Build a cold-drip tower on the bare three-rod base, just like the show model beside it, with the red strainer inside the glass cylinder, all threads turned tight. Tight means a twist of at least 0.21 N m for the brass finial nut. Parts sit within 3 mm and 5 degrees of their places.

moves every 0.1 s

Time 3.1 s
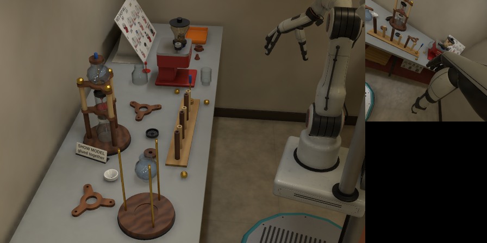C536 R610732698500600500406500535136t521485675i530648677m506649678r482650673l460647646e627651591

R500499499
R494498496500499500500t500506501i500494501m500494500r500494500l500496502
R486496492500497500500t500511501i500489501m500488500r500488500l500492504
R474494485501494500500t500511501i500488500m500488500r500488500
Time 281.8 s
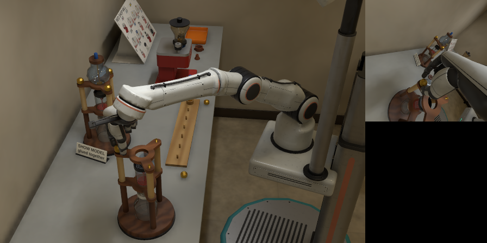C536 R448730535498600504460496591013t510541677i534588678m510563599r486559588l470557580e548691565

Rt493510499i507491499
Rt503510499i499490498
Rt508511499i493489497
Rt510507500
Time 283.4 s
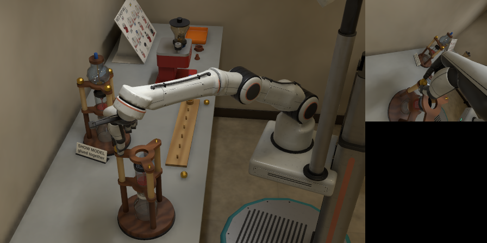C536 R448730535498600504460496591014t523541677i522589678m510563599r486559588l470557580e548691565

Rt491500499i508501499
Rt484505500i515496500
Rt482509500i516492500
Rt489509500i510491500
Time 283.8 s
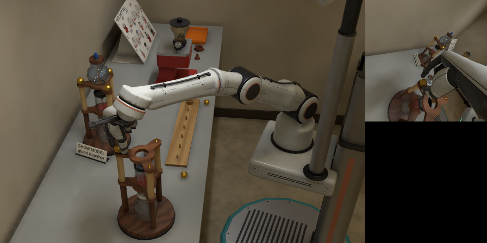C536 R448730535498600504460496591010t506544677i537586678m510563599r486559588l470557580e548691565

Rt499509499i502491499
Rt507510499i496490498
Rt509511499i493489497
Rt510507500i495493498
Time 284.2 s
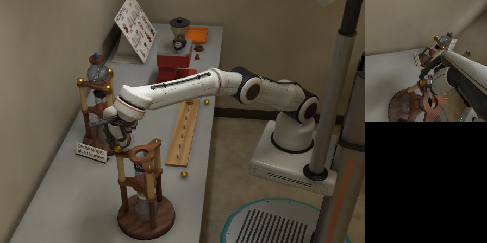C536 R448730535498600504460496591000t504551676i538578678m510563599r486559588l470557580e548691565

Rt510506500i495494498
Rt511506499i494494497
Rt512506498i493494497
Rt513507497i493494496
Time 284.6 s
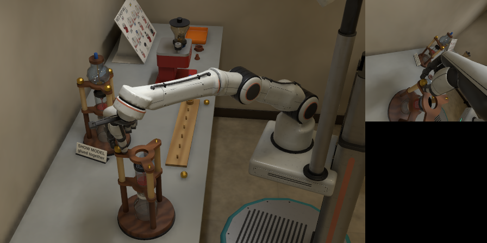C536 R448730535498600504460496591004t508548677i533582678m510563599r486559588l470557580e548691565

Rt514508497i493493496
Rt514510497i493492497
Rt513511497
Rt511513497
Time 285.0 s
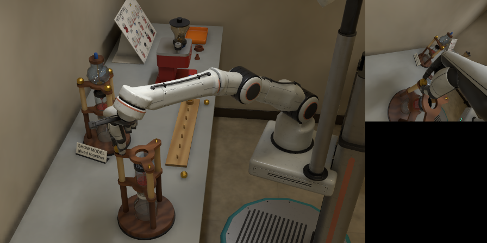C536 R448730535498600504460496591011t518543677i523586678m510563599r486559588l470557580e548691565

Rt505500500i499501500
Rt503496500i499504500
Rt501496500
Rt495498499i505502499
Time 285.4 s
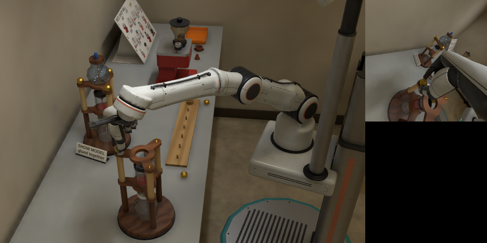C536 R448730535498600504460496591016t523540677i522589678m510563599r486559588l470557580e548691565

Rt486503500i512498500
Rt482508500i516494500
Rt485510500i513492500
Rt495510499i505491499
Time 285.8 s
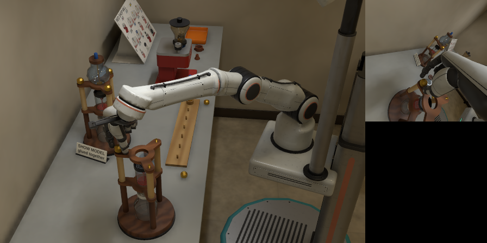C536 R448730535498600504460496591007t503546677i539584678m510563599r486559588l470557580e548691565

Rt504510499i497490498
Rt509511499i494489497
Rt510507500i495493498
Rt510506500
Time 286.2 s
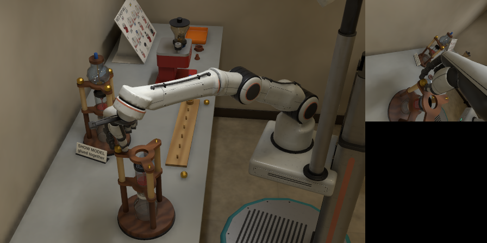C536 R448730535498600504460496591000t504551677i538578678m510563599r486559588l470557580e548691565

Rt511506499i495494498
Rt512506498i494494497
Rt513506498i493494497
Rt514507497i493494496
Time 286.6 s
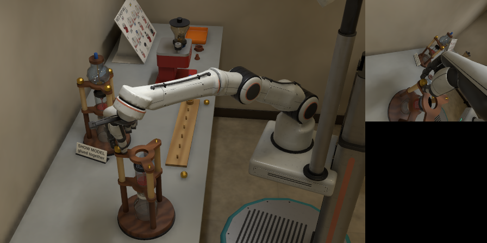C536 R448730535498600504460496591004t509548677i534581678m510563599r486559588l470557580e548691565

Rt514509497i493493496
Rt513510497i494491497
Rt511511497i496490497
Rt506500500i497501500
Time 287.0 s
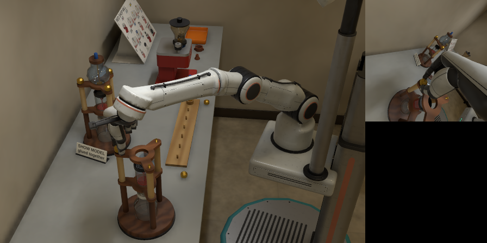C536 R448730535498600504460496591010t519544677i523586678m510563599r486559588l470557580e548691565

Rt504497500i499504500
Rt502496500i499505500
Rt497497500i502503500
Rt489500500i509500500
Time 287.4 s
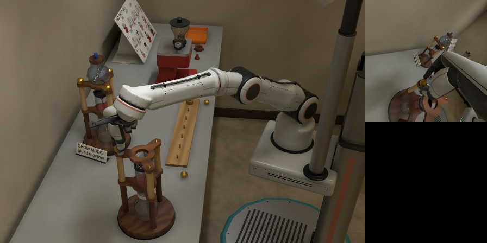C536 R448730535498600504460496591016t522539677i522590678m510563599r486559588l470557580e548691565

Rt483506500i516495500
Rt484510500i516492500
Rt491510499i508491499
Rt501510499i500491498
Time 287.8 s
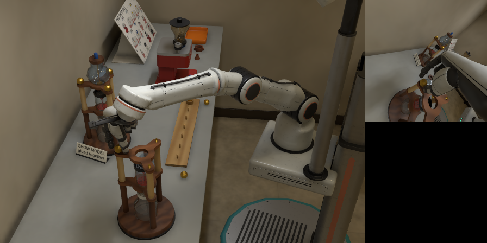C536 R448730535498600504460496591004t503548677i541582678m510563599r486559588l470557580e548691565

Rt507510499i494489498
Rt509510499i494490498
Rt510506500i495493498
Rt511506499i496494497
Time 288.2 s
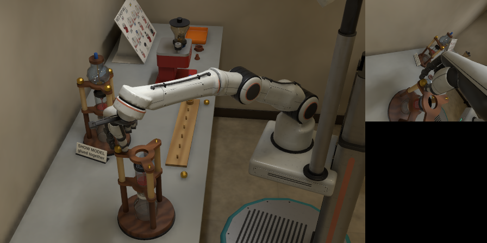C536 R448730535498600504460496591000t505551677i537578678m510563599r486559588l470557580e548691565

Rt512506499i495494497
Rt512506498i493494497
Rt513507498i492494497
Rt514508497i492493496
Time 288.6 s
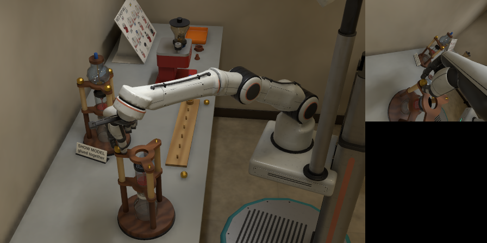C536 R448730535498600504460496591005t509546677i532582679m510563599r486559588l470557580e548691565

Rt514510497i494492496
Rt513512497i496490497
hold
R501499501t505499500i498502500
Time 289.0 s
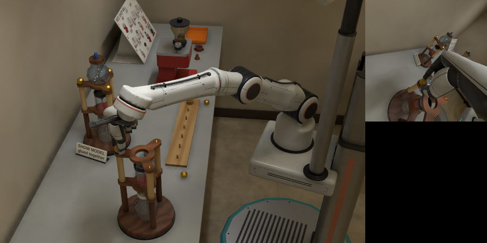C536 R448730535498600504460496591011t520543677i522586679m510563599r486559588l470557580e548691565

Rt503496499i499504499
Rt500496499i500504499
Rt493499500i506502500
Rt485504500i514498500
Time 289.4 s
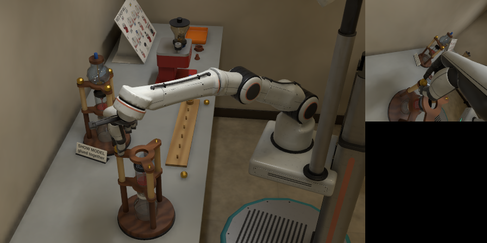C536 R448730535498600504460496591017t520539676i524590678m510563599r486559588l470557580e548691565

Rt482509500i517493500
Rt488510500i512491500
Rt497509500i503491500
Rt505510499i496489498
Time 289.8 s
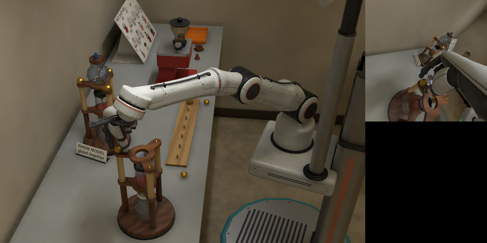C536 R448730535498600504460496591002t503549677i541581678m510563599r486559588l470557580e548691565

Rt509511499i494489497
Rt510507500i495493498
Rt510506500
Rt511506499i495494497
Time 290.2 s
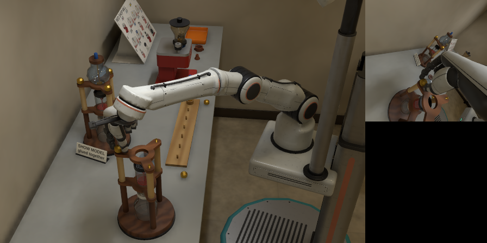C536 R448730535498600504460496591000t506550677i537579678m510563599r486559588l470557580e548691565

Rt512506498i494494497
Rt513506497i493494496
Rt513507497i492493496
Rt513509497i492492496
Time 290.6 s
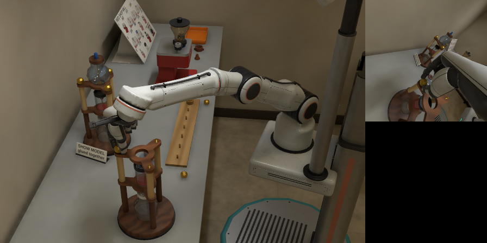C536 R448730535498600504460496591007t513545677i530583678m510563599r486559588l470557580e548691565

Rt513511497i494491497
hold
Rt505500500i498502500
Rt503497500i499504500
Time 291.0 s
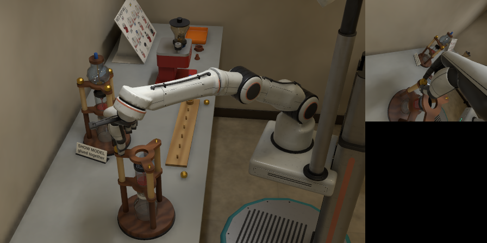C536 R448730535498600504460496591011t520543677i522586678m510563599r486559588l470557580e548691565

Rt502496500i499505500
Rt497498500i504503500
Rt488501500i511499500
Rt482506500i516494500
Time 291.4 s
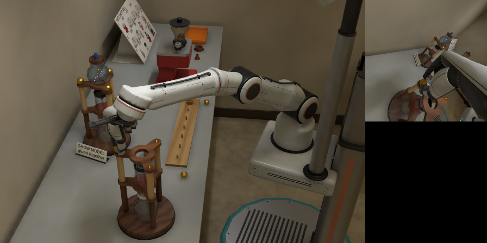C536 R448730535498600504460496591016t517540677i527590678m510563599r486559588l470557580e548691565

Rt484509500i514491500
Rt493510499i507491499
Rt503510499i499491498
Rt508511499i494489498
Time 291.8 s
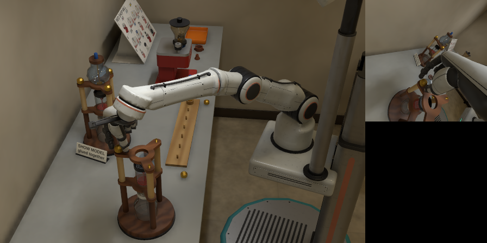C536 R448730535498600504460496591000t503550677i540579677m510563599r486559588l470557580e548691565

Rt510507500i494492498
Rt510506500i495493498
Rt511506499i495494497
Rt511506498i494494497
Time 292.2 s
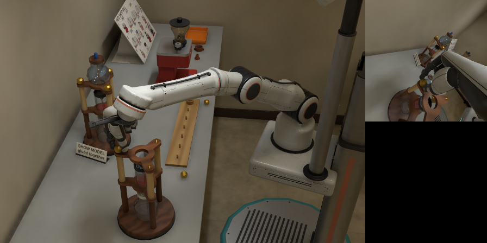C536 R448730535498600504460496591001t506549677i536579678m510563599r486559588l470557580e548691565

Rt512507498i493494497
Rt513507497i493494496
Rt514509497i493493496
Rt514510497i494491497
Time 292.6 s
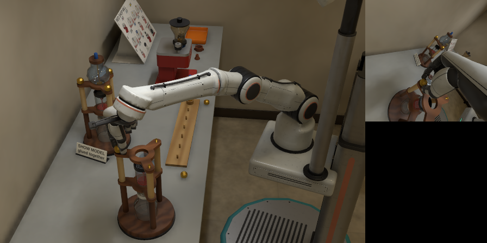C536 R448730535498600504460496591008t512545677i529584678m510563599r486559588l470557580e548691565

Rt512512497i496490497
Rt507501500i497500500
Rt505498500i499502500
Rt503496500i499504500
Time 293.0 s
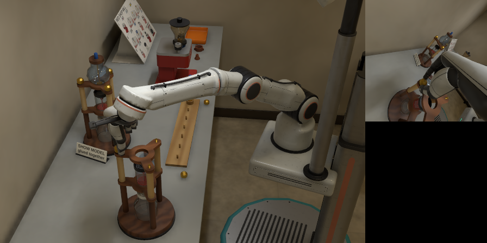C536 R448730535498600504460496591013t521541677i522588679m510563599r486559588l470557580e548691565

Rt499498499i501503499
Rt491500499i508501499
Rt484505500i515497500
Rt482509500i516492500
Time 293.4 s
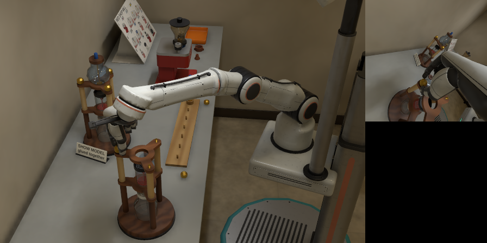C536 R448730535498600504460496591015t513541677i531589678m510563599r486559588l470557580e548691565

Rt489510500i510491500
Rt499510500i502491499
Rt507510499i496490498
Rt510510499i494489497
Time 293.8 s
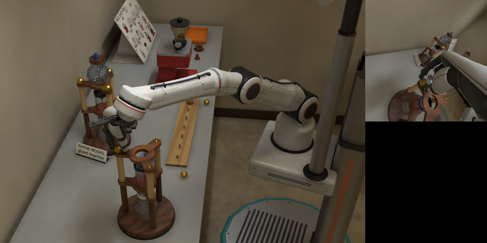C536 R448730535498600504460496591000t503551677i540579678m510563599r486559588l470557580e548691565

Rt510506500i495493498
Rt511506500i495494498
Rt511506499i494494497
Rt512506498i493494497
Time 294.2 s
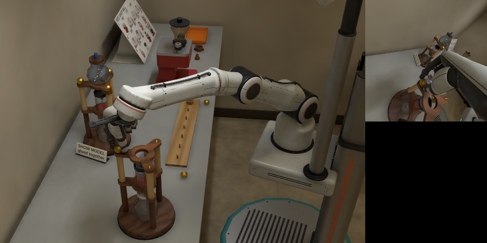C536 R448730535498600504460496591002t507549677i536580678m510563599r486559588l470557580e548691565

Rt513507497i493494496
Rt514508497i493493496
Rt513510497i493492497
Rt512511497i494491497
